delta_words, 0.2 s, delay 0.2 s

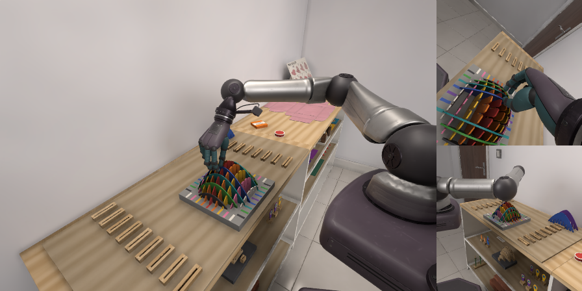R -18 381 574, 0 100 0, -60 1 -80, 12, tips 15 34 124, 24 61 125, 7 61 125, -10 40 66, -21 39 59. Base. Camera 524, -2 48 88, 100 5 0

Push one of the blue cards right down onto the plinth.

R right 2 up 19 away 19 cw 5 open 3t501498501i500501500m500500500r500500500l500500500 B500500500
